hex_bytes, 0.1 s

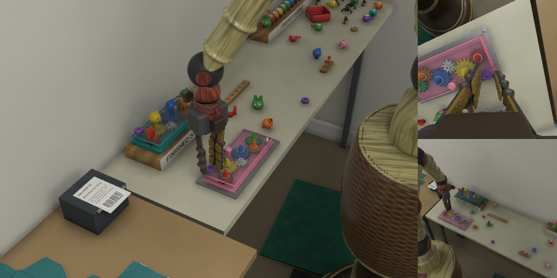R -18 875 1004, 1 100 0, -77 1 -64, 28. Base. Camera 931, -1 62 78, 100 2 0

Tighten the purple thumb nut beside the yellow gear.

8008008007FA7FB7CDE09800800800
